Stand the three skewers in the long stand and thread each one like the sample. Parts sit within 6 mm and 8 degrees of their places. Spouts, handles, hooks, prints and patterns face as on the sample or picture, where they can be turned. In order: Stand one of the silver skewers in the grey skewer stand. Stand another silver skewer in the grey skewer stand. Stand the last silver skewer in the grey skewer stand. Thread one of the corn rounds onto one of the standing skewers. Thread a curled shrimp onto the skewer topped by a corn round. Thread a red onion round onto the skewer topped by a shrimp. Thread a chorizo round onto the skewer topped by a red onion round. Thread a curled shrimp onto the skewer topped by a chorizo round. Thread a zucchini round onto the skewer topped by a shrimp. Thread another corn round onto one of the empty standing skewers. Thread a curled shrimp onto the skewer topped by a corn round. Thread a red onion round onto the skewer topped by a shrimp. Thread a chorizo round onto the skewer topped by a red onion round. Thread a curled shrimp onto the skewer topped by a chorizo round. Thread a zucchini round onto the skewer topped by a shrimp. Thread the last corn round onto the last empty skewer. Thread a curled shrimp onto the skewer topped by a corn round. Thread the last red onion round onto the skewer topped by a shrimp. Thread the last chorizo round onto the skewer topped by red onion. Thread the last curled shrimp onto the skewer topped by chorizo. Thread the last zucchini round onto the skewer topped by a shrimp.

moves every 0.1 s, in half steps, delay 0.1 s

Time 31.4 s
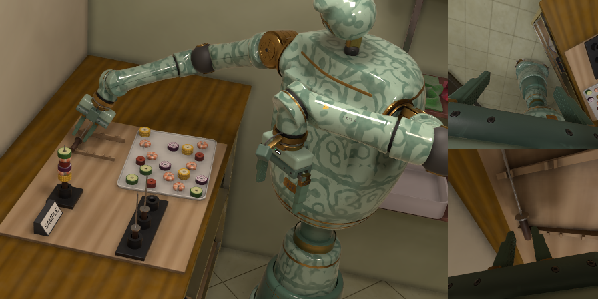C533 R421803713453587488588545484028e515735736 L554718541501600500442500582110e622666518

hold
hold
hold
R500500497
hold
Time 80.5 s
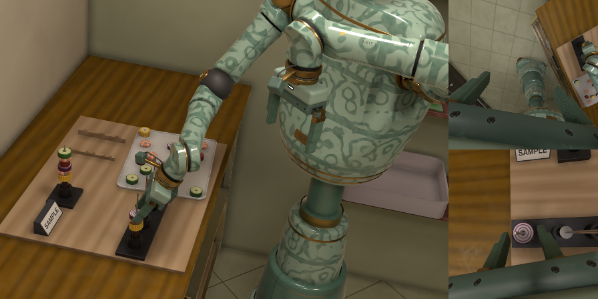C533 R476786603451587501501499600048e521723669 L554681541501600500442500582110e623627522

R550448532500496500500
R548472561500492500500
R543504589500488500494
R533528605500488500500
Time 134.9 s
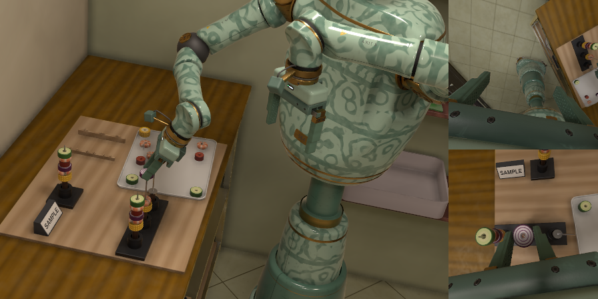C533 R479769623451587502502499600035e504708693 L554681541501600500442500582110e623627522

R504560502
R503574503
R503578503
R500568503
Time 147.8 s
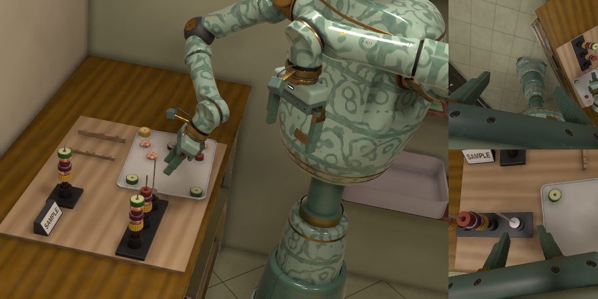C533 R492782653450587500499500600048e508705718 L554681541501600500442500582110e623627522

R473532608500516500500
R472530610500516500500
R472530610502514499500
R472530610502514499500
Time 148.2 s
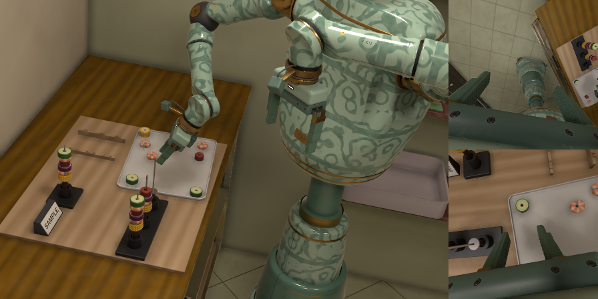C533 R486789677451587505510500599048e511698730 L554681541501600500442500582110e623627522

R473532608500516500500
R475536604500516500500e507480520
R478542596500514500500
R484540571500512500500
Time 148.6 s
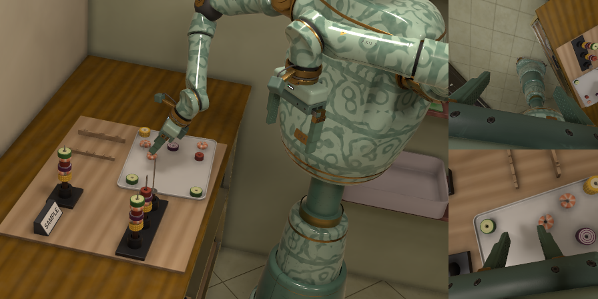C533 R481796700452587511521499598048e513692738 L554681541501600500442500582110e623627522

R493534545500508500500
R500520518
hold
hold
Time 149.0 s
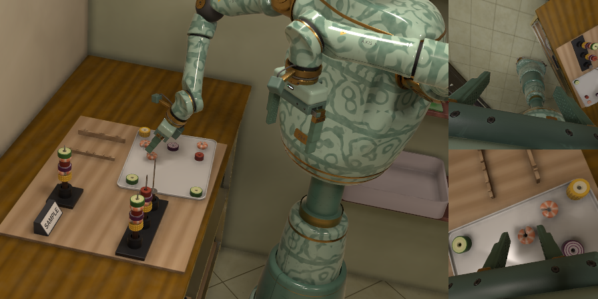C533 R478803711452587514527500596048e514693738 L554681541501600500442500582110e623627522

R500498500
R500500500
R500506500
R500516500
R500530500
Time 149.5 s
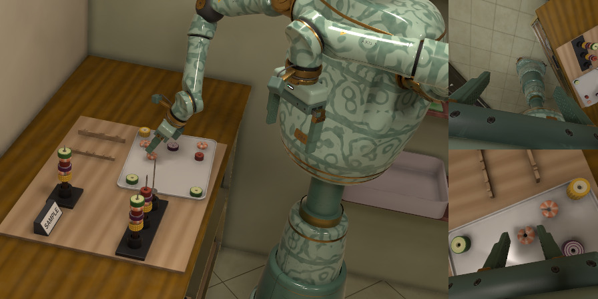C533 R478803711452587514527500596048e514694738 L554681541501600500442500582110e623627522

R502538499
R503532500
R501520502501500502500
hold
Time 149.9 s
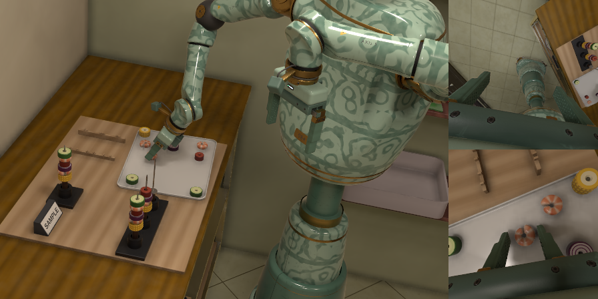C533 R478810711452587514527499596048e515699734 L554681541501600500442500582110e623627522

hold
hold
R500500500500500500495
R500502500
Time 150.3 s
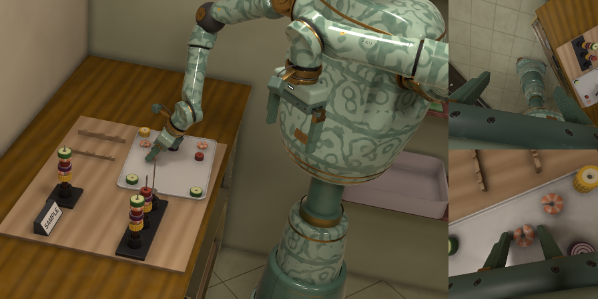C533 R478811711452586514527499596048e515700734 L554681541501600500442500582110e623627522

R502502499500500500495
R502500499
R500498500500500500495
hold
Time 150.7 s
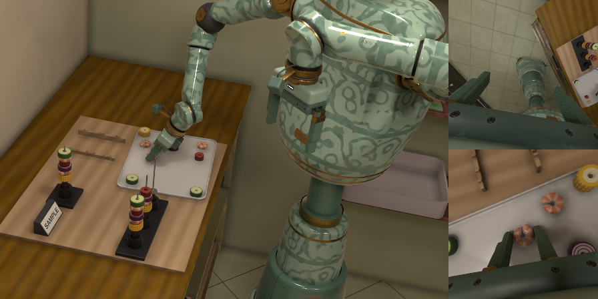C533 R478812711452586514527499596036e515700734 L554681541501600500442500582110e623627522

R500500500500500500495
hold
R502500499500500500495
hold
R500498500500500500505
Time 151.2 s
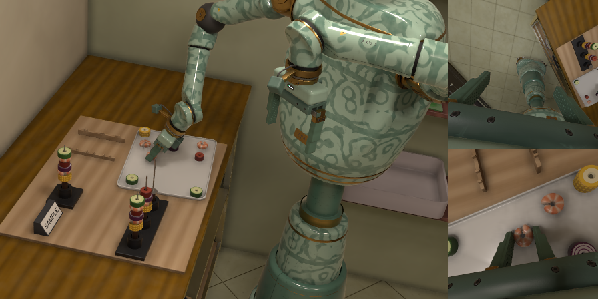C533 R478812710452586514527499596033e515700733 L554681541501600500442500582110e623627522

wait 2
R501480502
R502458496
R501438473500496500500
R501426448500492500500
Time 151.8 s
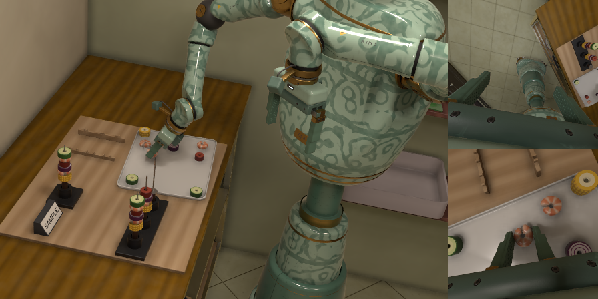C533 R478807710452586514527499596033e515697736 L554681541501600500442500582110e623627522

R500424425500488500500
R500428409500486500500
R500430403500486500500
R502432405500486500500
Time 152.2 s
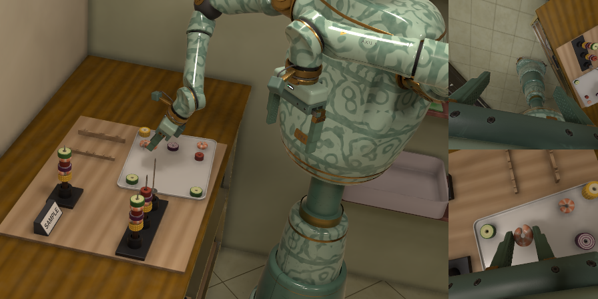C533 R479792696451587511520499598033e512691737 L554681541501600500442500582110e623627522

R502432405500486500500
R502432405500486500500
R500432403500486500500e474502462
R502432405500486500500
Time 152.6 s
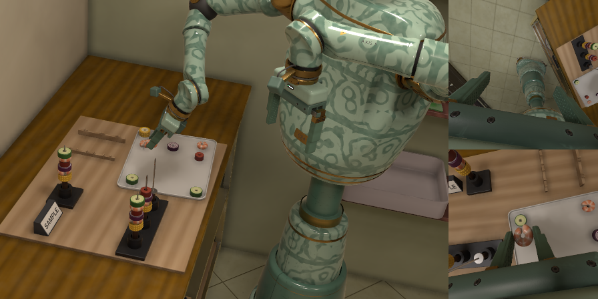C533 R479778675451587506509499600033e509691732 L554681541501600500442500582110e623627522

R502436402500484500500
R504446398500484500500
R503464391500484500500
R502482387500486500500
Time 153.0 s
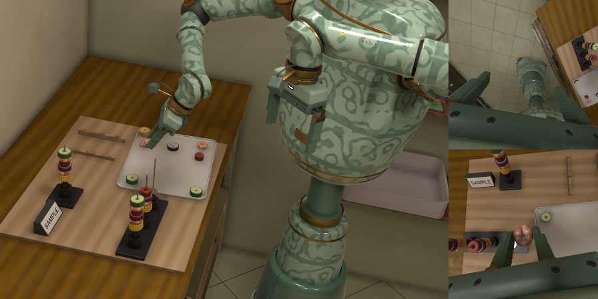C533 R479765655450587500498499600033e503693722 L554681541501600500442500582110e623627522

R502498384498486501500
R502508389498486501500
R502512415498488501500
R502508443499492498500
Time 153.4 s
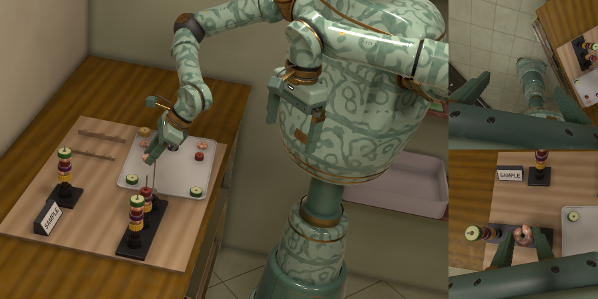C533 R479764631451587495488499599033e500700703 L554681541501600500442500582110e623627522

R502504475
hold
R501500502
hold
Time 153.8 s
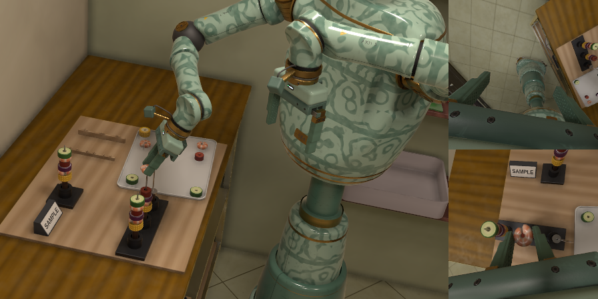C533 R479765623451587493484499599033e500702696 L554681541501600500442500582110e623627522

hold
R500500500
R500504500
R500512503
R501520504
